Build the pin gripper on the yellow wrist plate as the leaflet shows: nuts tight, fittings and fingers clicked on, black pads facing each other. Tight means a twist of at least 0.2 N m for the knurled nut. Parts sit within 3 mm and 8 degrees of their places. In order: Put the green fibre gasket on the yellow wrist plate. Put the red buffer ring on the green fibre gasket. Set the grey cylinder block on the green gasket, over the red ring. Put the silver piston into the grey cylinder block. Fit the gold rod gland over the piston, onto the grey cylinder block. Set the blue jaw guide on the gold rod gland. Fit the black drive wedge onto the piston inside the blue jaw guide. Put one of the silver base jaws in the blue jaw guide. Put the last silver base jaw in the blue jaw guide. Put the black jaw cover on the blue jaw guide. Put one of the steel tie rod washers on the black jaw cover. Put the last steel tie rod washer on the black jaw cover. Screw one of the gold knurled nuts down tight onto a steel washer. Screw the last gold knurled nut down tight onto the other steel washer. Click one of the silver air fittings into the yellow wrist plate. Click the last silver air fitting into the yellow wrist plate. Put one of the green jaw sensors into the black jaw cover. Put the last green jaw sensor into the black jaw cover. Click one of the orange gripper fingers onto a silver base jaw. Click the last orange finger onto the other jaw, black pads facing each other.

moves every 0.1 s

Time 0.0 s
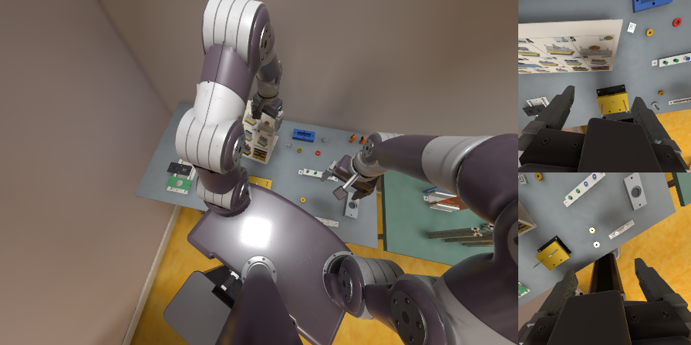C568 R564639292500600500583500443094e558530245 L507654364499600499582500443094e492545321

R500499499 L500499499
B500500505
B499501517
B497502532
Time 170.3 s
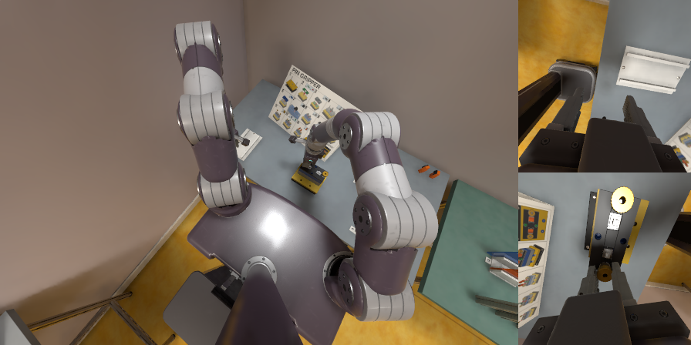C568 R555694339500600500467500406025e555578299 L467693352500600500557500582066e469566345

R499501498500558501500
R499501498500558500500
R499501498500554500500
R499501498500533501500
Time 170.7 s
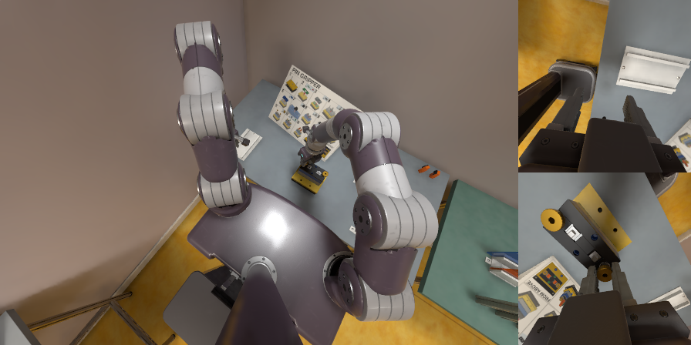C568 R555694339500600500407500464025e555579299 L467693352500600500557500582066e469566345

R499501499500511500500
hold
hold
R499501499501501500510
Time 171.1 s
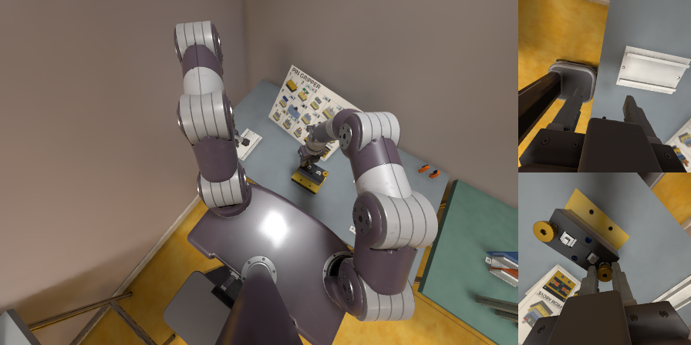C568 R555694339500600500404500473025e555579299 L467693352500600500557500582066e469566345

hold
R500501498500500501500
hold
R501499498500496500500
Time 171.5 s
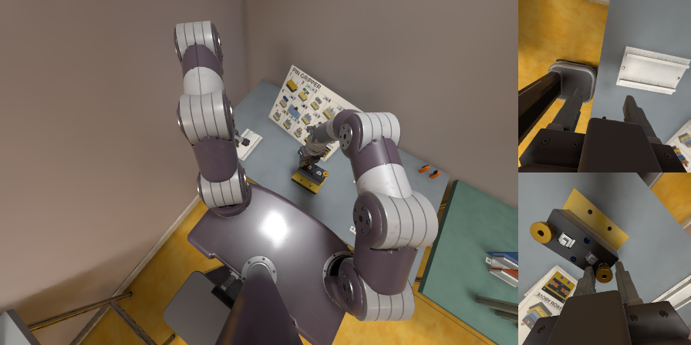C568 R555695338500600500404500473035e555579299 L468693352500600500557500583066e469566345

R500498499500477500500
R500498499500457500500
R500498499501448500500
R500499498501446500500
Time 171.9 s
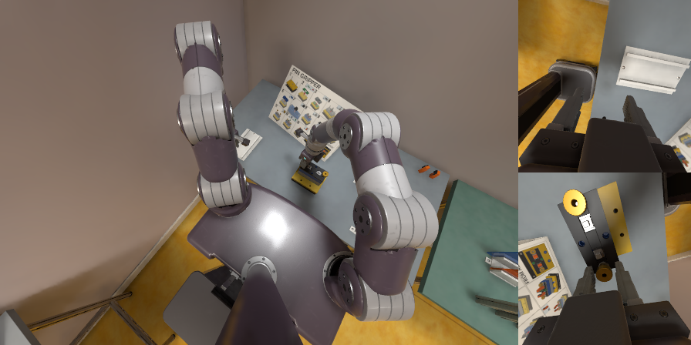C568 R555695338500600500440500420035e555579299 L468693352500600500557500582066e469566345

R500499498500447500500
R500499499500447500500
R501499499500447500500
R501499499500447500500
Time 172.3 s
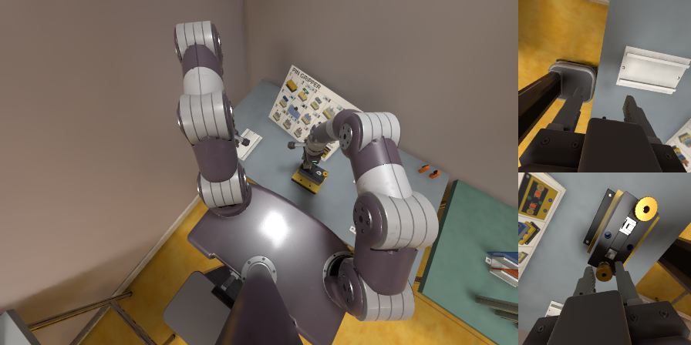C568 R555695338500600500518500402035e555579299 L468693352500600500557500582066e469566345

R500499499500447500500
R500499498500447500500
R500499498500447500500
R500499499500446500500
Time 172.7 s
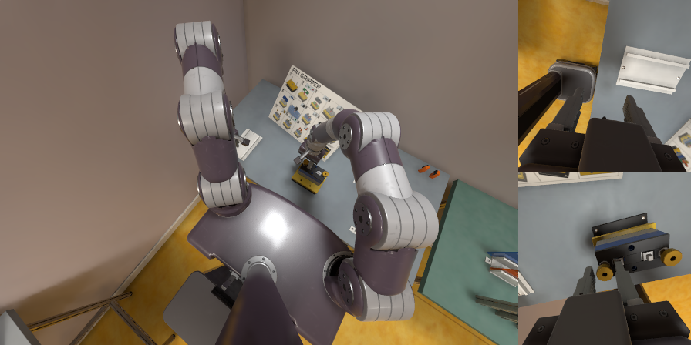C568 R555694338500600500585500447035e555579299 L468693352500600500557500582066e469566345

R500499499500447500500
R501500499500447500500
R501500498501446500500
R500499498501446500500
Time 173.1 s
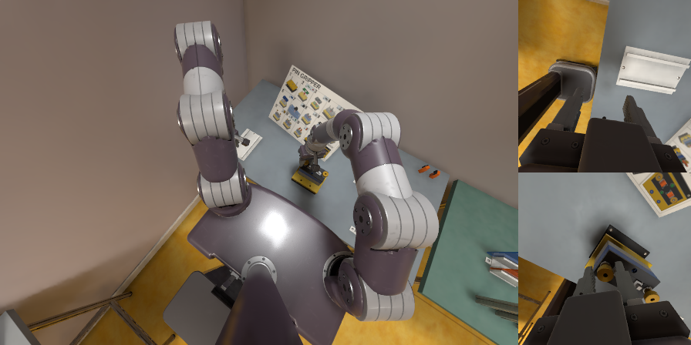C568 R555695338500600500596500527035e555579299 L468693352500600500557500582066e469566345

R500499499500447500500
R500499499500447500500
R500499499500447500500
R501499498500447499500
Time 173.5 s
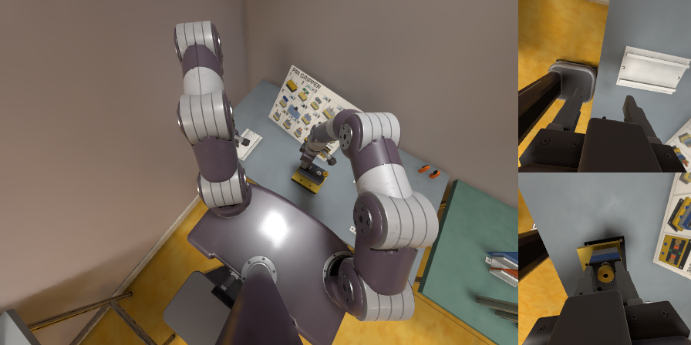C568 R555695339500600500546500589035e555579299 L468693352500600500557500582066e469566345

R501499498501446499500
R500499498501447500500
R500499499500447500500
R500499499500447500500
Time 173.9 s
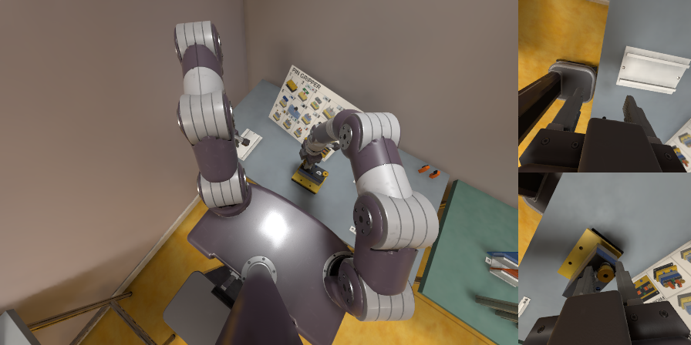C568 R555695339500600500466500594035e555579299 L468693352500600500557500582066e469566345

R500499499500447500500
R500499499500447500500
R500499498501447500500
R501499498501450500465
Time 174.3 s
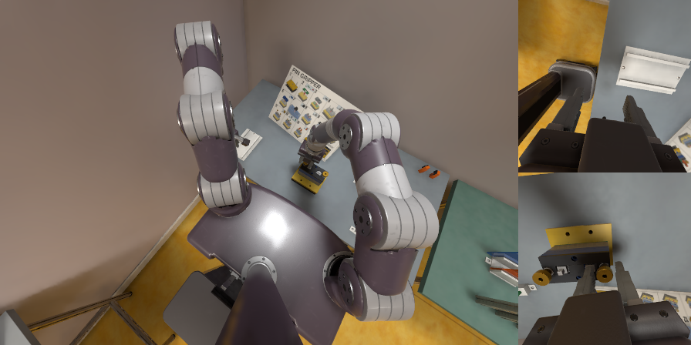C568 R555695338500600500408500539035e555579299 L468693352500600500557500582066e469566345

R501499499500470500500
R500499499500490500500
hold
R500499499500504500500
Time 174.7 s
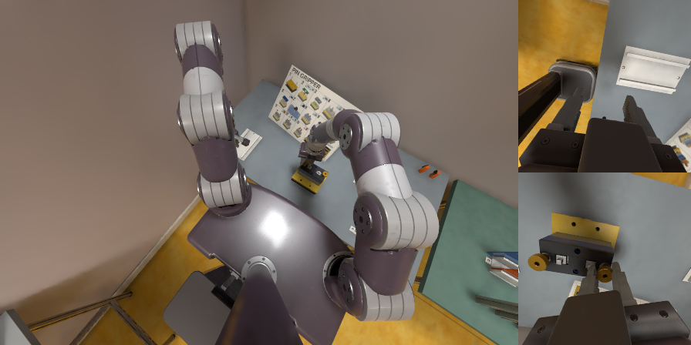C568 R555695338500600500403500523025e555579299 L467693352500600500557500582066e469566345

R500499499500523500500
R500499499500544500500
R500499499500552500500
R500500499500553500500
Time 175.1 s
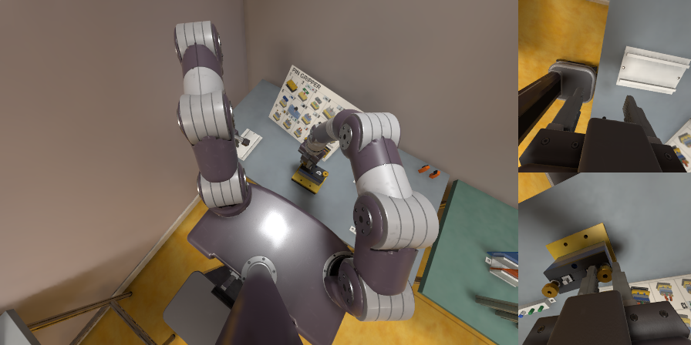C568 R555695338500600500436500577025e555579299 L468693352500600500557500583066e469566345

R500500499500554500500
R501500499500553500500
R501500498500553500500
R501500498500554500500
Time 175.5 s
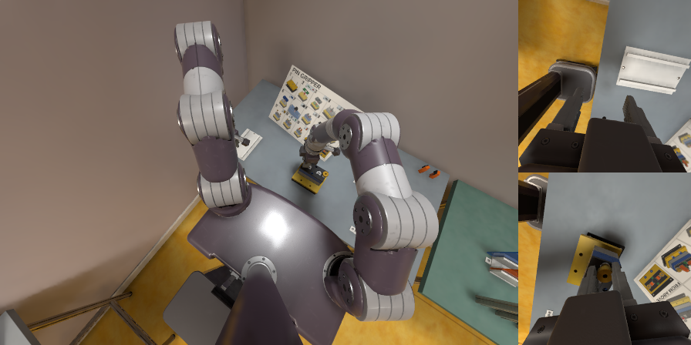C568 R555695339500600500513500599025e555579299 L468693352500600500557500582066e469566345

R501500498500554500500
R501500498500553500500
R501500497500553500500
R500500497500554500500
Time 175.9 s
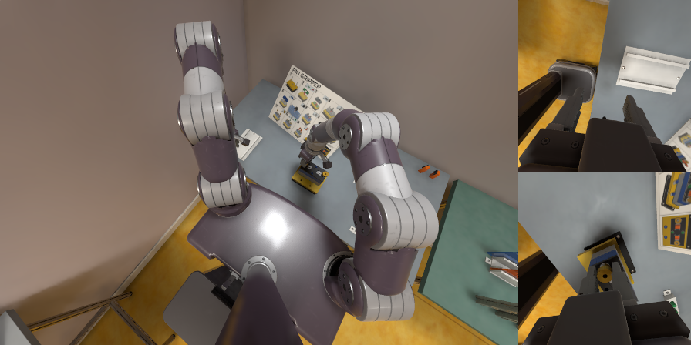C568 R555695339500600500583500556025e555579299 L468693352500600500557500582066e469566344

R500500497500553500500
R500500497500553500500
R500500497500554500500
R500500497500553500500
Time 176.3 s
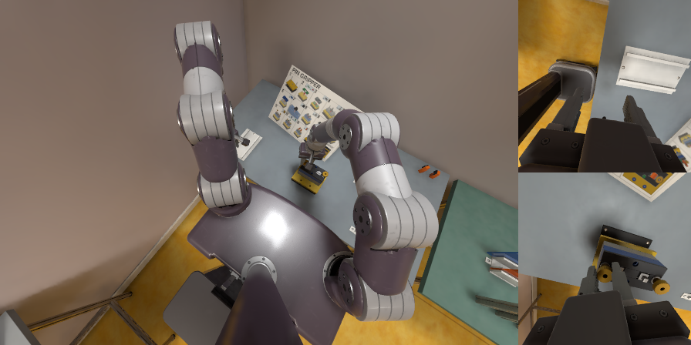C568 R555695339500600500597500478025e555579299 L467693352500600500557500582066e469566344

R499500497500553500500
R499500497500553500500
R499500497500553500500
R499500497500554500500
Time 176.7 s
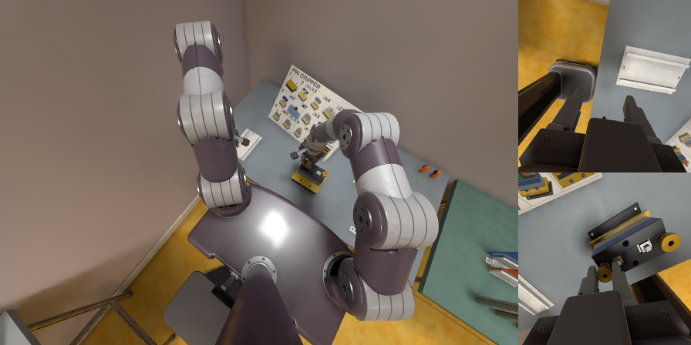C568 R555695339500600500550500413025e555579299 L467693352500600500557500582066e469566345

R499500497500554500500
R498500497500553500500
R498500497500553500500
R498500498500553500500
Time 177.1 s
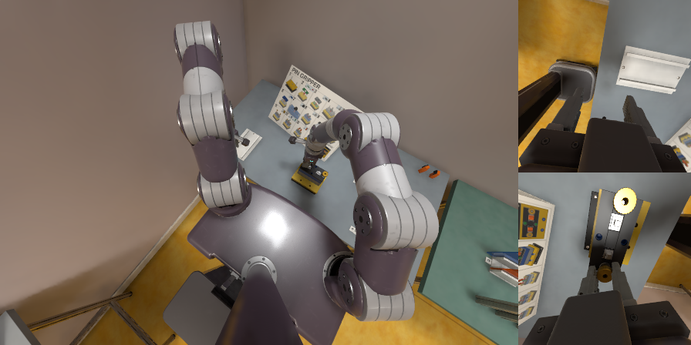C568 R555695339500600500470500405025e555579299 L467693352500600500557500582066e468566345

R498500498500554500500
R498500498501553500500
R498500499501554500500
R499500499500550500500
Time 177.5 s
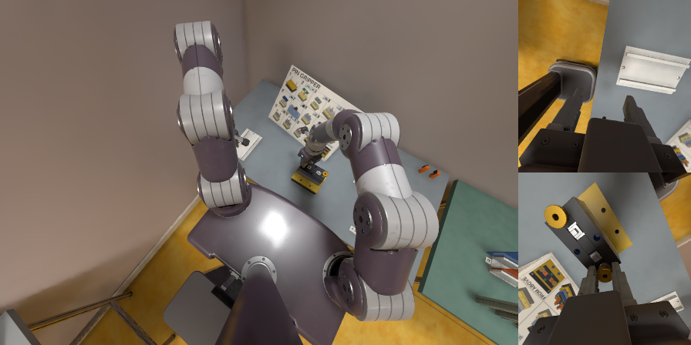C568 R555695338500600500410500457025e555579299 L467693352500600500557500582066e469566345

R499500499501530500500
R499500499501510500500
hold
hold
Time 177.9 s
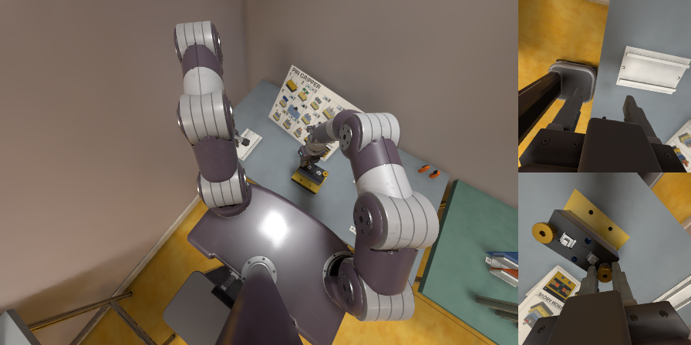C568 R555695338500600500403500474025e555579299 L467693352500600500557500582066e469566345

R499500499500499500510
R499500499500499500509
hold
hold
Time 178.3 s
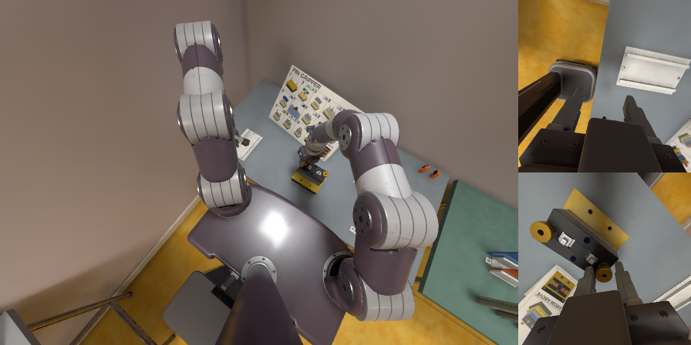C568 R555695338500600500404500473034e555579299 L468693352500600500557500583066e469566345

R501499498501496500500
R501499498500477500500
R500499499500457500500
R500499499500449500500
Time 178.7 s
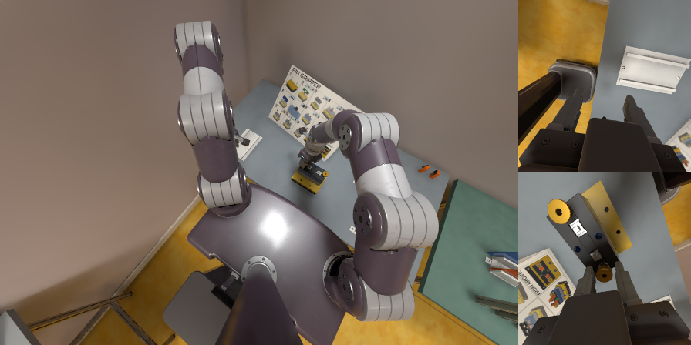C568 R555695339500600500424500434034e555579299 L468693352500600500557500582066e469566345

R500499498500447500500
R500499499500446500500
R500499499500447500500
R501499498500446500500
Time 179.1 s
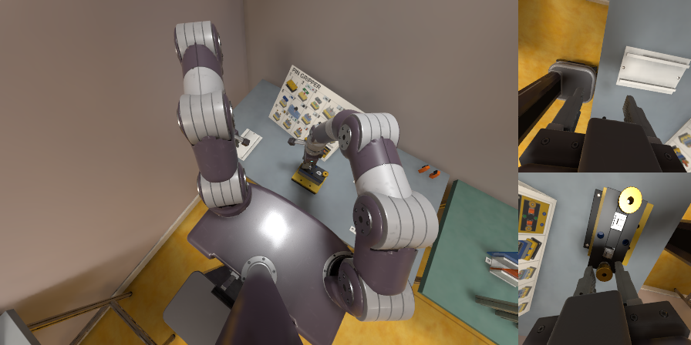C568 R555695338500600500497500400034e555579299 L468693352500600500557500582066e469566345

R501499498500446500500
R500499499500447500500
R500499499500447500500
R500499499500447500500
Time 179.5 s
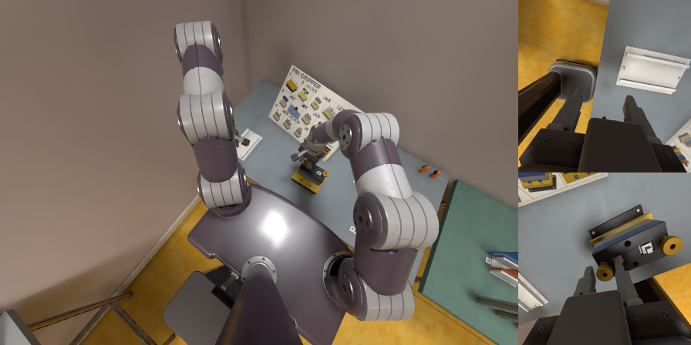C568 R555695338500600500572500431034e555579299 L468693352500600500557500582066e469566345

R500499498500447500500
R500499498500447500500
R501500499500447500500
R501499499500446500500
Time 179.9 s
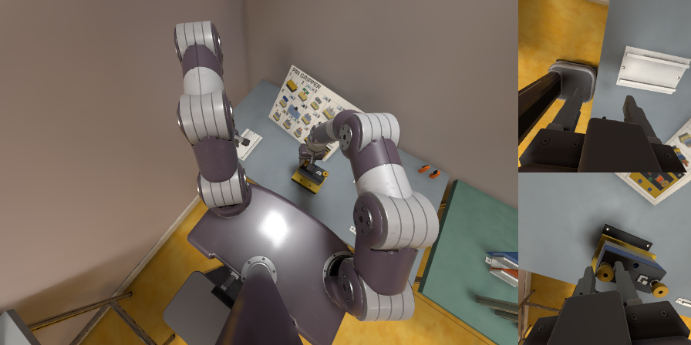C568 R555695339500600500600500506034e555579299 L468693352500600500557500582066e469566345

R500499498500447500500
R500499498500447500500
R500499499500446500500
R500499499500447499500
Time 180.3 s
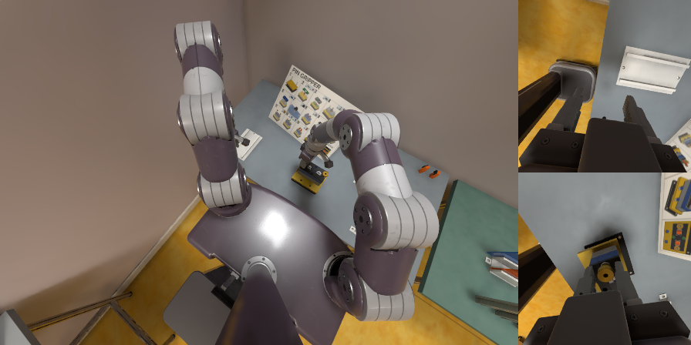C568 R555695339500600500563500578034e555579299 L468693352500600500557500582066e469566345

R500500498501447499500
R500499498501447500500
R501499499500447500500
R501499499500447500500
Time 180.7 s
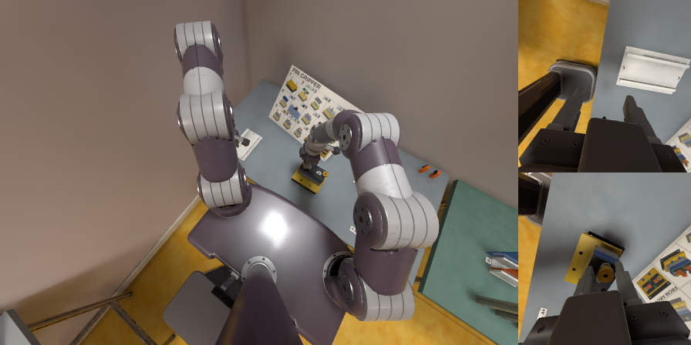C568 R555695339500600500486500599034e555579299 L468693352500600500557500582066e469566345

R500499499500446500500
R500499498500446500500
R500499498500447500500
R500499499501447500500
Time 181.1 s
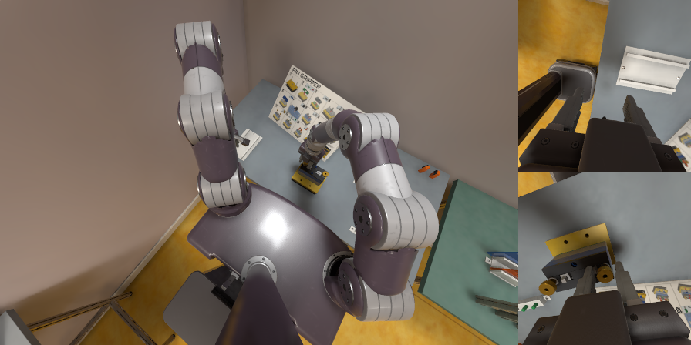C568 R555695338500600500418500557034e555579299 L468693352500600500557500582066e469566345

R500499499501450500466
R501499498500470500500
R500499499500490500500
hold
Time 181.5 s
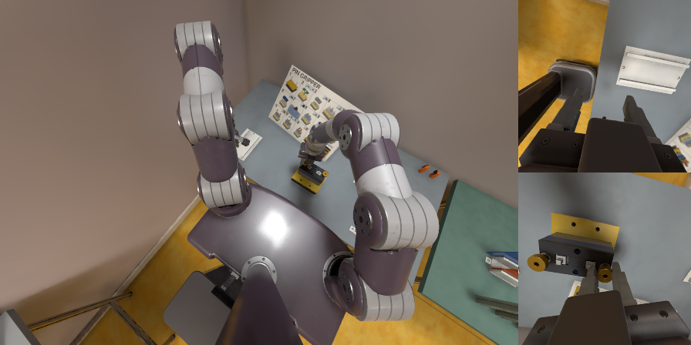C568 R555695338500600500402500521025e555579299 L467693352500600500557500582066e469566345

R500499499500504500500
R500499499500524500500
R500499499500544500500
R500500499500552500500
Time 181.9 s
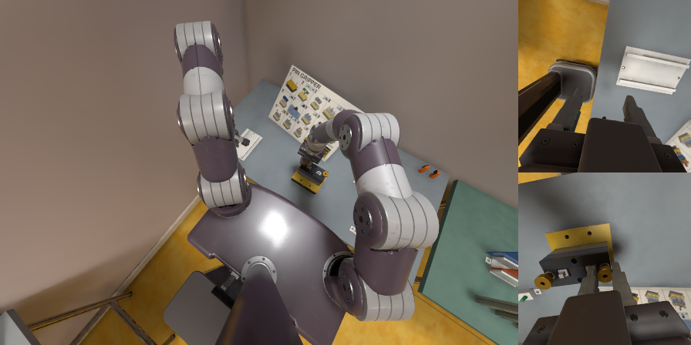C568 R555695338500600500422500563025e555579299 L468693352500600500557500583066e469566345

R500500499500553500500
R500500499500553500500
R500500499500554500500
R501500498500554500500
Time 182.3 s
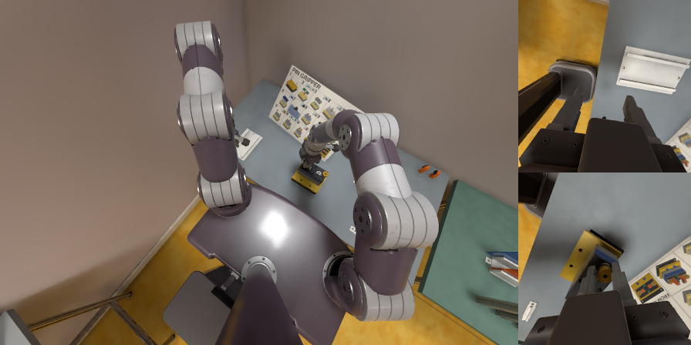C568 R555695339500600500493500600025e555579299 L468693352500600500557500582066e469566345

R501500498500553500500
R501500498500553500500
R501500498500553500500
R501500497500554500500
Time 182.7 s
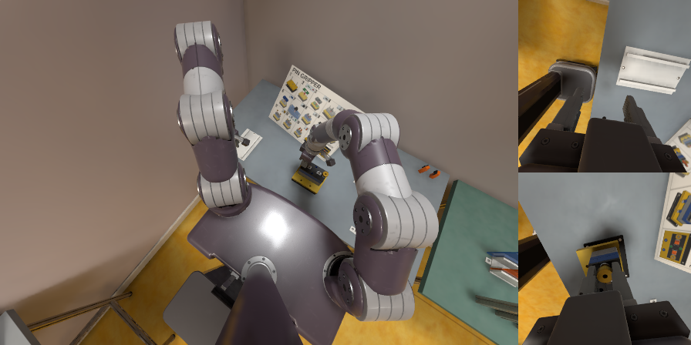C568 R555695339500600500569500573025e555579299 L468693352500600500557500582066e469566345

R500500497500554500500
R500500497500553500500
R500500497500553500500
R500500497500553500500
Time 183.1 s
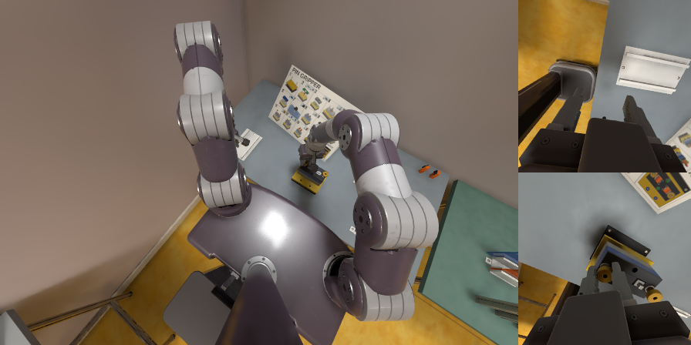C568 R555695339500600500600500499025e555579299 L467693352500600500557500582066e469566344

R500500497500554500500
R499500497500554500500
R499500497500553500500
R499500497500553500500
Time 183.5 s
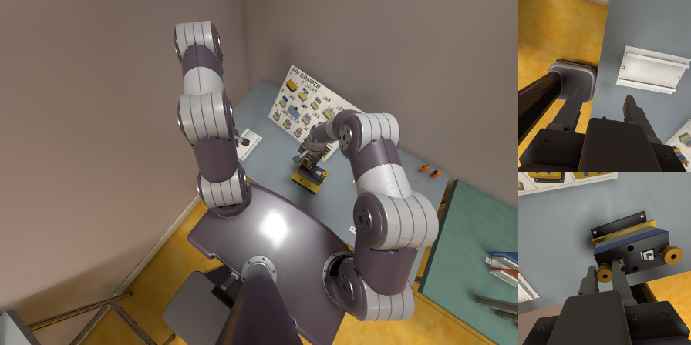C568 R555695339500600500566500425025e555579299 L467693352500600500557500582066e469566345

R499500497500554500500
R498500497500553500500
R498500497500553500500
R498500497500553500500
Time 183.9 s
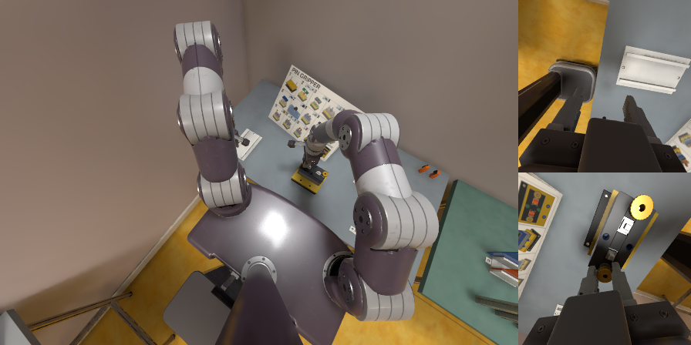C568 R555695339500600500490500400025e555579299 L467693352500600500557500582066e468566345

R498500498500553501500
R498500498500554501500
R498500498500553500500
R498500499500553500500
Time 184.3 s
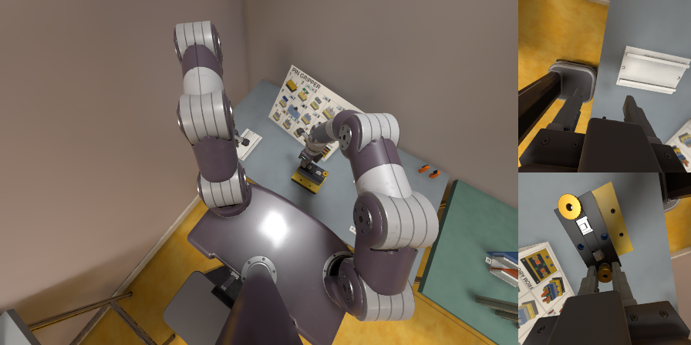C568 R555695339500600500420500440025e555579299 L467693352500600500557500583066e469566345

R499500499500550500500
R499500499500531500500
hold
R499500499501501500500
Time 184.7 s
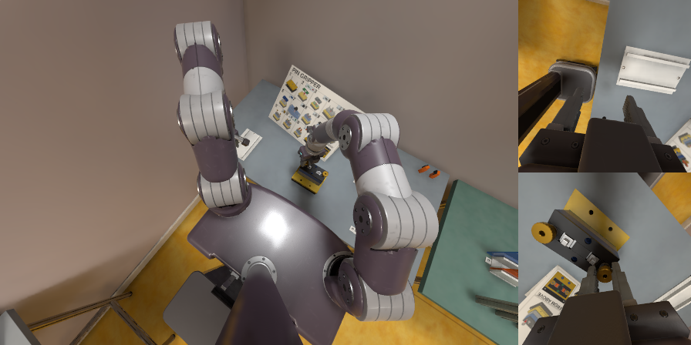C568 R555695338500600500403500474025e555579299 L467693352500600500557500583066e469566345

hold
hold
R499500499500500500510
R499500499500500500509
hold
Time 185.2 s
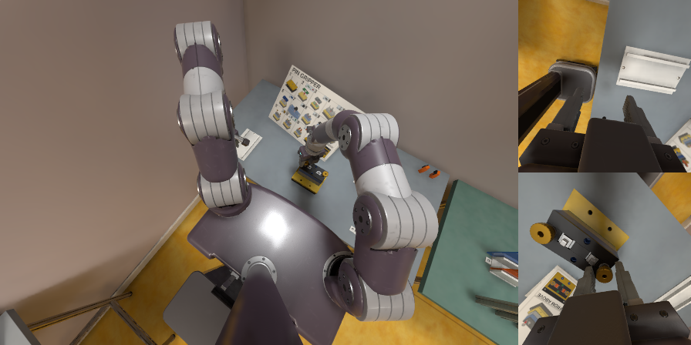C568 R555695338500600500403500475034e555579299 L467693352500600500557500582066e469566345

hold
R501499498501495500500
R501499499500476500500
R500499499500457500500
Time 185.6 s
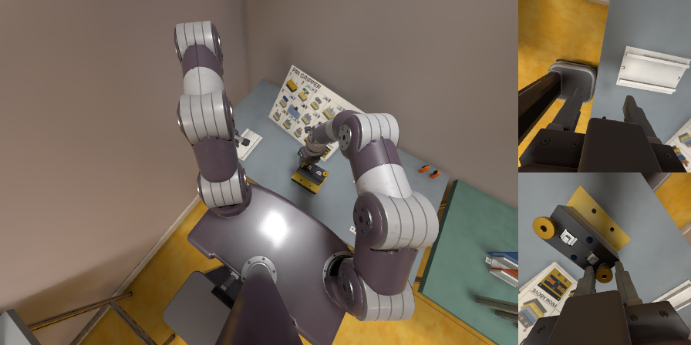C568 R555695338500600500409500459034e555579299 L468693352500600500557500582066e469566345

R500499499500449500500
R500499498500447500500
R500499498500446500500
R500499499500447500500
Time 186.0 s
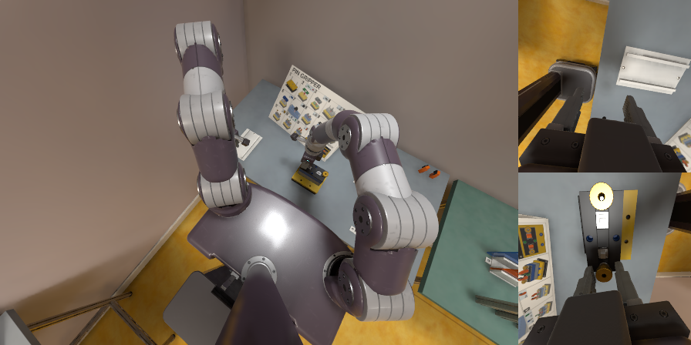C568 R555695338500600500467500406034e555579299 L468693352500600500557500582066e469566345

R501499499500447500500
R501499499500447500500
R500499498500446500500
R500499498500446500500
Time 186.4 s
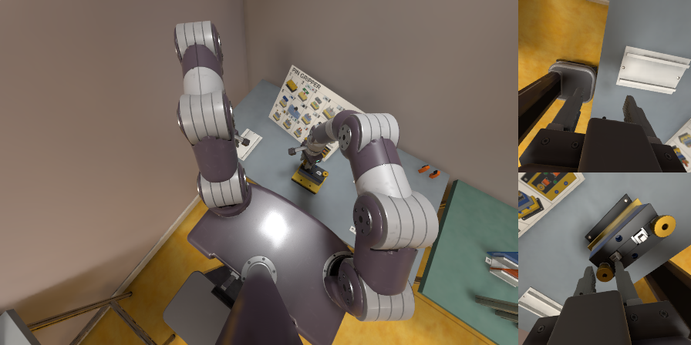C568 R555695338500600500547500412034e555579299 L468693352500600500557500582066e469566345

R500499499500447500500
R500499499500447500500
R500500498500446500500
R501500498500447500500
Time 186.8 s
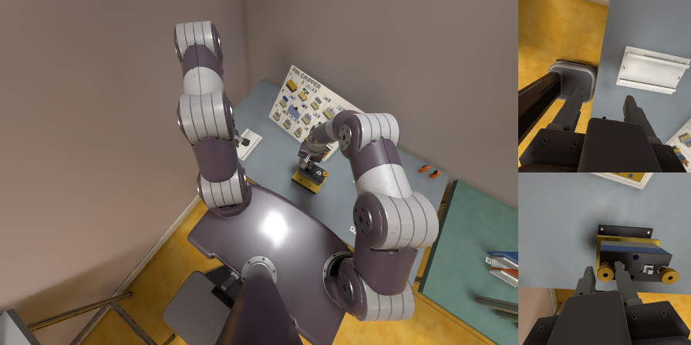C568 R555695338500600500597500476034e555579299 L468693352500600500557500582066e469566345

R501499499500447500500
R500499499500446500500
R500499498500447500500
R500499498500447499500
